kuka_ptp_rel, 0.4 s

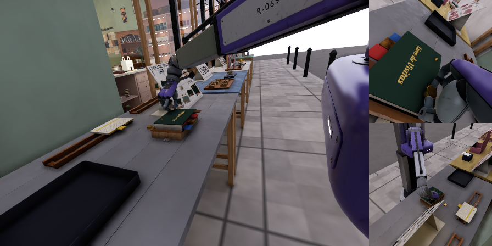R joints 29 79 266 31 -99 -123, 672 -247 861, 1 -1 -100, -6 100 -1, 3, tips 18 31 104, 18 65 105, 7 32 71, -8 28 65, -17 31 56. Torso joints 700. Base. Camera 176 306 1107, 57 -73 -39, -81 -57 -12

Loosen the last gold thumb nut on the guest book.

PTP_REL {A1 -3.38, A2 0.47, A3 26.9, A4 -10.86, A5 -9.96, A6 -22.35}
GRIP(0.0)
